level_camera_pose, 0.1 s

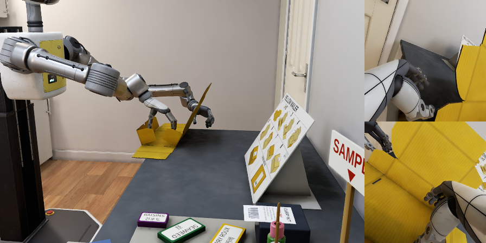R -97 451 1570, 0 100 -1, 98 0 -20, 92, tips 10 -3 134, 25 106 136, 7 105 135, -11 106 131. L 93 476 1778, -18 45 -88, -98 0 20, 45, tips 14 -20 134, 25 -81 135, 6 -81 135, -11 -82 131. Base. Camera 1275, 0 26 97, 100 1 0
R476613643500600499598500480092t500500500i500500500m500500500r500500500 L523619694482545412402500520045t500500500i500500500m500500500r500500500 B500500500

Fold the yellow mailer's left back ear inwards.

R476623644500600500598500481094t500498499i500501500m500501500r500501500 L522619688482545413402500520036t500500501i500499500m501500500
